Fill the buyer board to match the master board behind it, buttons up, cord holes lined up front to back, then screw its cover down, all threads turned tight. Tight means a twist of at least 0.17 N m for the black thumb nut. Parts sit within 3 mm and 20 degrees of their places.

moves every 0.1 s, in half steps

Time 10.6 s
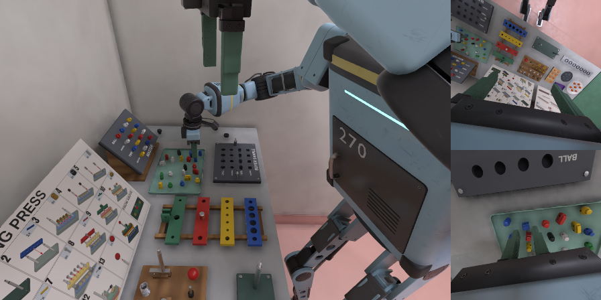C536 R472649448500600500510500401026e541589482 L498530335499600500525501403110e538510280

hold
R500518500
R500536500
R502532499498498501500
R501516502 L500500500
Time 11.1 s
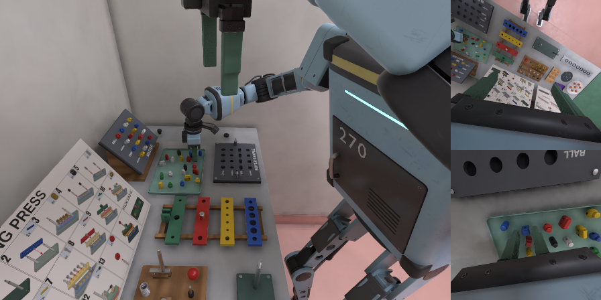C536 R472654448500600499511500401026e542591481 L498530335499600500525501403110e538510280

R500506500
hold
hold
R500500500500500500474
hold
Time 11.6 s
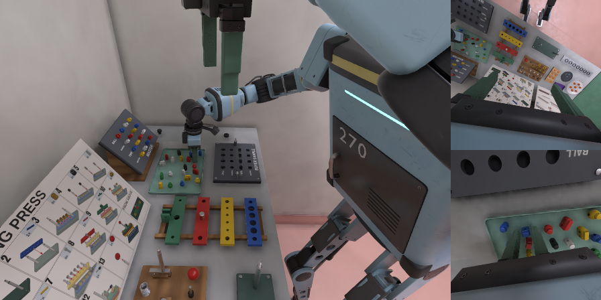C536 R472655448499600499511499401017e542591481 L498530335499600500525501403110e538510280

hold
hold
R500494500
R500462500
R505434502
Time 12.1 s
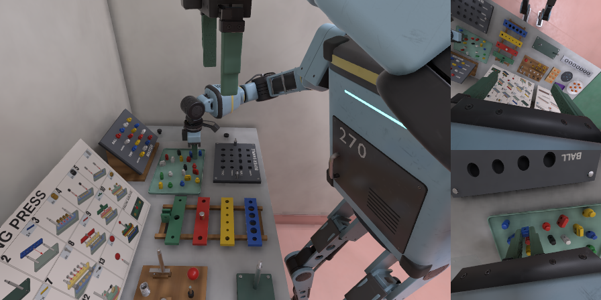C536 R472649448499600499511499401015e542590482 L498530335499600500525501403110e538510280

R537450506498504496500
R575482508494506491500
R593496512493506492500
R598498512493504492500e544388555
R597500510493504492500e520352544
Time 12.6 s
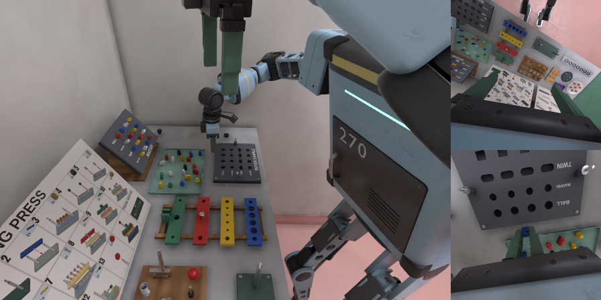C536 R493644451504600495507495400015e552572494 L498530336499600500525501403110e538510280

R594500507493506492500e498334522
R594502507493506492500
R600500513492506490500
R606498515492508490500
R597498515493508492500
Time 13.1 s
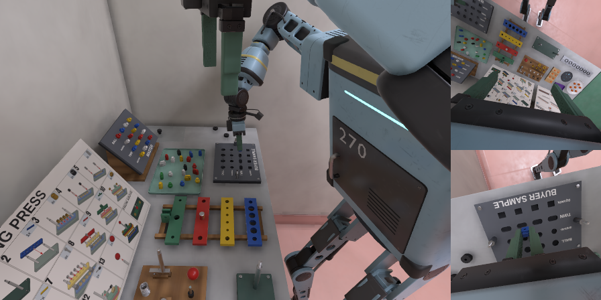C536 R520644454511599488500488401015e550532494 L498530335499600500525501403110e538510280

R573506509493506494500
R538526504496502495500
R512536502
R501524502
hold
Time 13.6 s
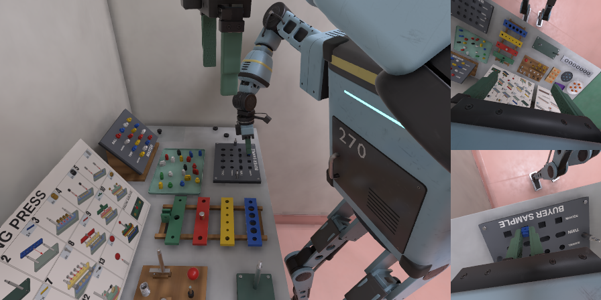C536 R527650455513598485499485401015e550532494 L498530336499600500525501403110e538511280

hold
hold
R498510501
R496518500
R494514502
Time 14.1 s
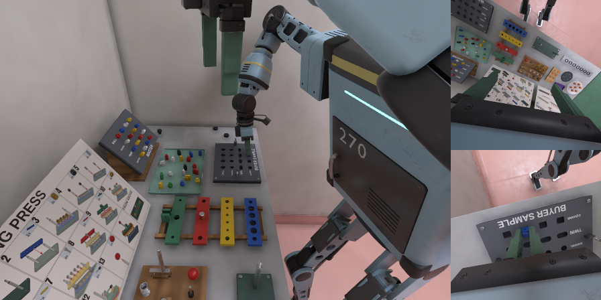C536 R527652455514598485498485401015e550535495 L498530335499600500525501403110e538510280

R493506505503498501500
R496506506510500509500
R499508503515500516500
R500508500518500518500
R500508500518500518500
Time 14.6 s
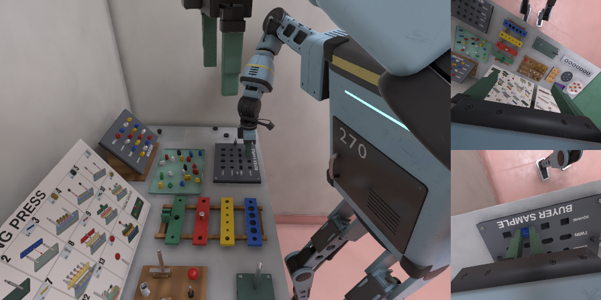C536 R527654456504600495500495400015e550536495 L498530335499600500525501403110e538510280

R499504498511500511500
R499502498503500503500
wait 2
R500502500500500500510
R500502500500500500508
hold
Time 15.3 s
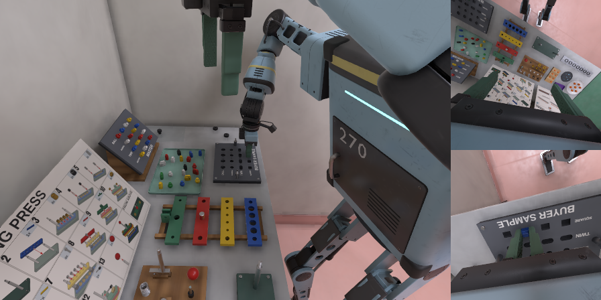C536 R527654456499600501500501400015e551538496 L498530335499600500525501403110e538510280

hold
hold
hold
R500496500
R500472500
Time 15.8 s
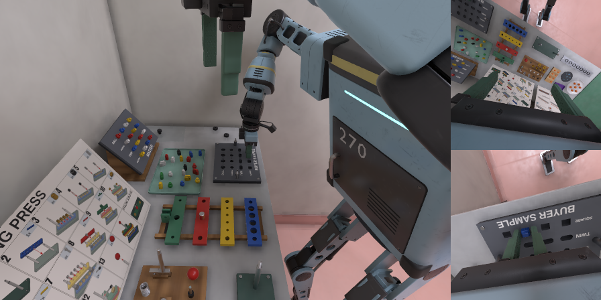C536 R527654456499600500500500400023e551538496 L498530335499600500525501403110e538510280

R494452496500498500505
R469466478500492500500
R443490461498486501500
R429504453500484500500
R424504451500486500500
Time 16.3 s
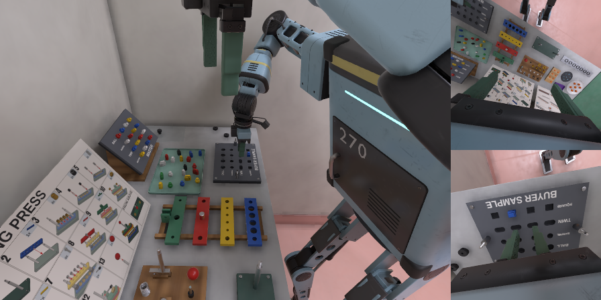C536 R518647450499600500507500400028e550543496 L498530335499600500525501403110e538510280

R423504449500486500500
R418502447500484500500e504672479
R413500445501484502500
R409500440501482502500
R411502439500482500500
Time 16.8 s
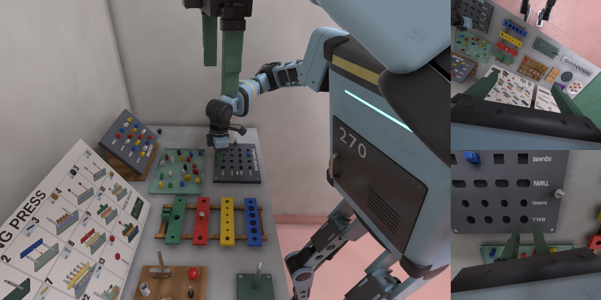C536 R494648433499600499523500403028e548584488 L498530335499600500525501403110e538510280

R411500439501484502500
R411498439501484502500
R411500441501484502500
R415502446501484502500
R427506452501484502500
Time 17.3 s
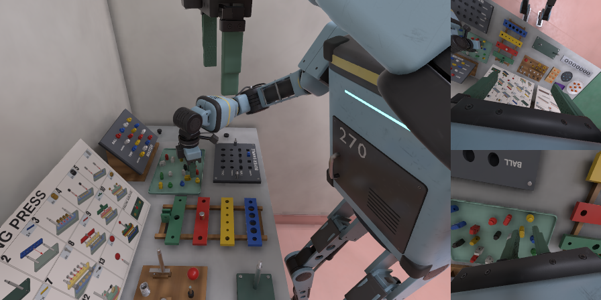C536 R470648416500600499538500408028e529598466 L498530335499600500525500403110e538510280

R450508468501486502500
R479506487
R496502500
hold
hold
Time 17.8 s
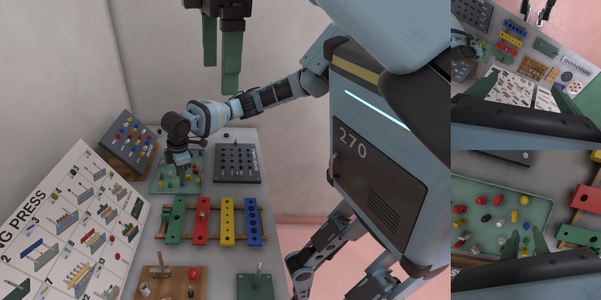C536 R463649412499600500544500410028e524598460 L498530336499600500525501403110e538510280

hold
R502522499
R502540499
R502536499
R497518499500500500500
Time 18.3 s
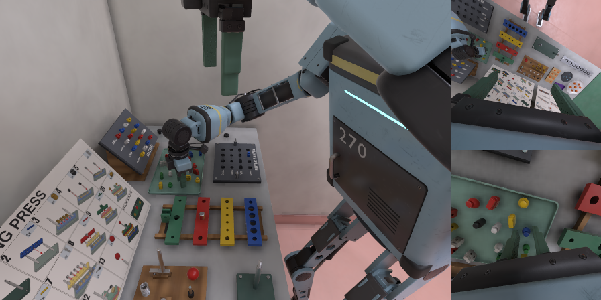C536 R463655412499600500544500410028e525600459 L498530335499600500525501403110e538510280

hold
hold
R500498500500500500472
hold
R500500500
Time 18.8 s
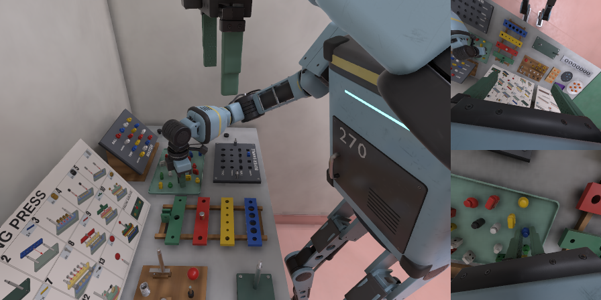C536 R463655411499600500544500410016e525601458 L498530335499600500525501403110e538510280

hold
R500494500
R500464500
R504436505500502500500
R527448524500510500500
R552478544500518500500
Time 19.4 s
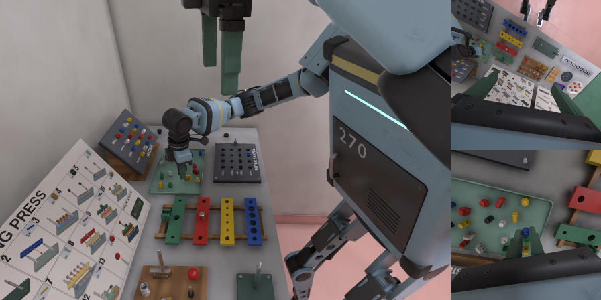C536 R464646412499600500542500409015e526598463 L498530335499600500525501403110e538510280

R567496559500522500500e555480572
R574500565499522498500
R575502567499522498500
R575502567499522498500
R577500568499524498500
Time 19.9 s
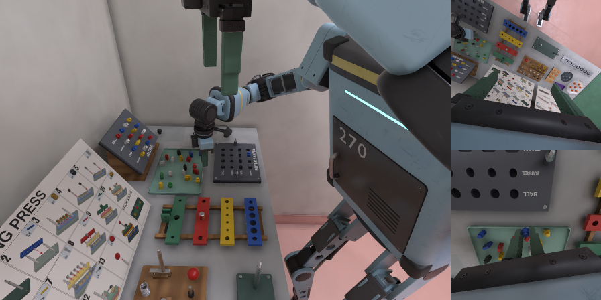C536 R485645432499600500521500402015e543589483 L498530335499600500525501403110e538510280

R575500567499524498500
R565502558500522500500
R553504545500520500500
R529520525499512498500
R510534509499504498500
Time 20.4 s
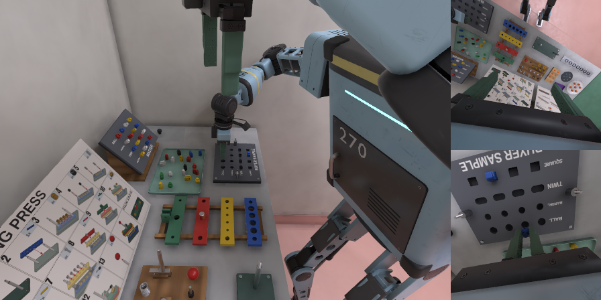C536 R500647445499600500502500400015e553567496 L498530335499600500525501403110e538510280

R501528502
R500510500
hold
hold
R498510501501502502500
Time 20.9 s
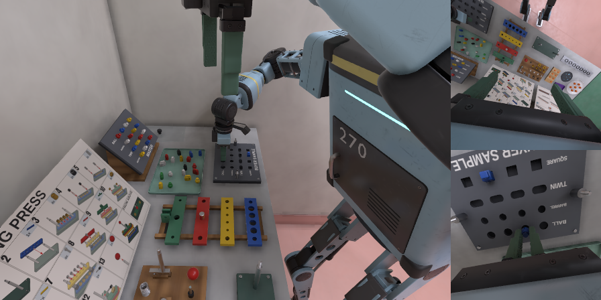C536 R500651445499600500502500400015e553570496 L498530335499600500525501403110e538510280

R496518500
R498518501
R498510501
R500506500
hold
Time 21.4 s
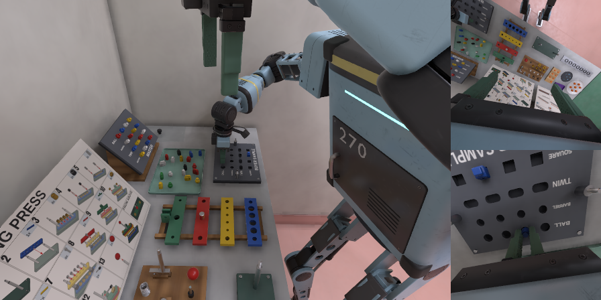C536 R500654446498600500501500400015e554573495 L498530335499600500525501403110e538510280

hold
R500500500500500500510
hold
hold
hold
R500496500
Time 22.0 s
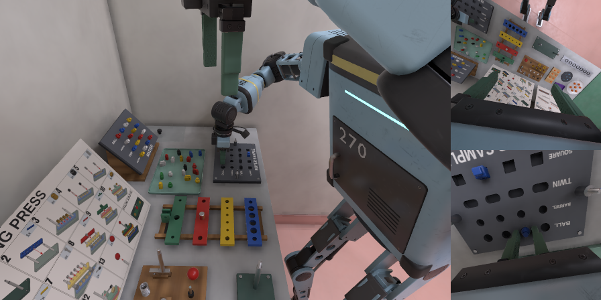C536 R500654446498600500501500400025e554573495 L498530335499600500525501403110e538510280

R500474500
R495454498500500500497
R470466480500496500500
R443490456500490500500
R425502442499486498500
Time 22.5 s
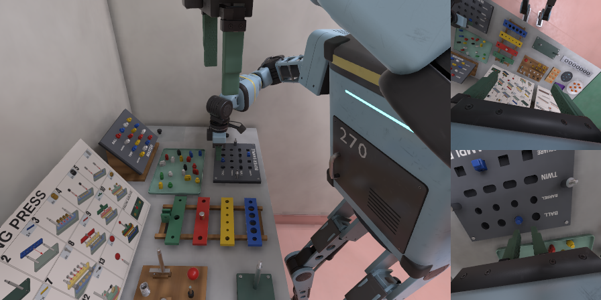C536 R494648441498600500504500400022e551579492 L498530335499600500525501403110e538510280

R415500435500486500500
R416500431500488500500
R416500433502488499500
R427504441503488501500
R440508453501488502500
